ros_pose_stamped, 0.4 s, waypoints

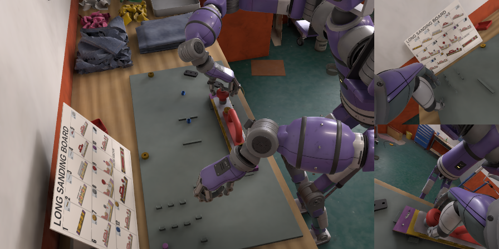R 426 -121 91, -1 0 -100, -98 22 1, 51, tips 15 13 124, 23 79 125, 6 79 125, -10 40 66. L 573 350 160, 0 0 -100, -100 1 0, 38, tips 15 -20 124, 24 -73 125, 6 -73 125, -10 -40 66. Base. Camera 695 855 915, -9 -71 -70, -98 19 -7
right_pose: {position: {x: 0.4259, y: -0.1212, z: 0.0910}, orientation: {x: 0.625, y: -0.780, z: -0.002, w: 0.002}}
right_gripper: {position: 0.0506}
right_thumb: {thumb_x: 0.0149, thumb_y: 0.0134, thumb_z: 0.1244}
right_index: {index_x: 0.0234, index_y: 0.0787, index_z: 0.1254}
right_middle: {middle_x: 0.0061, middle_y: 0.0793, middle_z: 0.1250}
right_ring: {ring_x: -0.0098, ring_y: 0.0402, ring_z: 0.0659}
left_pose: {position: {x: 0.5732, y: 0.3500, z: 0.1598}, orientation: {x: -0.705, y: 0.709, z: 0.000, w: 0.000}}
left_gripper: {position: 0.0380}
left_thumb: {thumb_x: 0.0153, thumb_y: -0.0200, thumb_z: 0.1242}
left_index: {index_x: 0.0242, index_y: -0.0730, index_z: 0.1253}
left_middle: {middle_x: 0.0065, middle_y: -0.0731, middle_z: 0.1252}
left_ring: {ring_x: -0.0098, ring_y: -0.0400, ring_z: 0.0660}
base: {forward: 0.0000, left: 0.0000, turn_left: 0.000}

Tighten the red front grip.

right_pose: {position: {x: 0.4266, y: -0.1216, z: 0.0909}, orientation: {x: 0.617, y: -0.787, z: 0.001, w: -0.001}}
right_gripper: {position: 0.0383}
right_thumb: {thumb_x: 0.0150, thumb_y: 0.0198, thumb_z: 0.1244}
right_index: {index_x: 0.0234, index_y: 0.0714, index_z: 0.1254}
right_middle: {middle_x: 0.0061, middle_y: 0.0739, middle_z: 0.1250}
right_ring: {ring_x: -0.0098, ring_y: 0.0401, ring_z: 0.0656}
left_pose: {position: {x: 0.5732, y: 0.3498, z: 0.1597}, orientation: {x: -0.705, y: 0.709, z: 0.000, w: 0.001}}
left_thumb: {thumb_x: 0.0154, thumb_y: -0.0199, thumb_z: 0.1242}
left_middle: {middle_x: 0.0065, middle_y: -0.0732, middle_z: 0.1251}
left_ring: {ring_x: -0.0098, ring_y: -0.0404, ring_z: 0.0656}
base: {forward: 0.0000, left: -0.0001, turn_left: 0.000}
